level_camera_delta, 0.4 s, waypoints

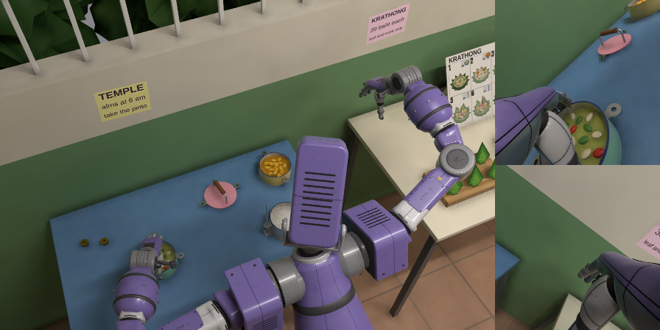R 397 1207 1205, 0 100 0, -40 0 92, 96, tips 15 -12 123, 21 106 124, 4 106 125, -13 107 122. L -322 1460 762, 0 100 3, 11 3 -99, 96, tips 15 15 120, 21 -113 119, 4 -114 120, -13 -111 119. Base. Camera 1502, -2 79 62, 100 2 0

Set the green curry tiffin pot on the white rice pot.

R500500500t500500500i500500500r500500500 L504484502500500500500t500474504i499512504m500509502r501502501 B500500500
